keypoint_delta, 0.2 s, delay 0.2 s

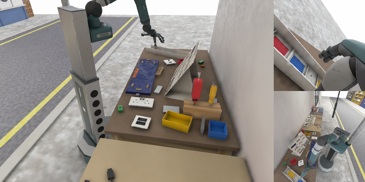R 195 574 1695, 29 96 -2, 63 -17 76, 96, tips 15 -12 123, 23 106 124, 6 106 125. Base. Camera 688, -2 54 84, 100 3 0

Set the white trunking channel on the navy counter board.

R588518536498484465488515478t500500500i500500500m499500500 B500500500
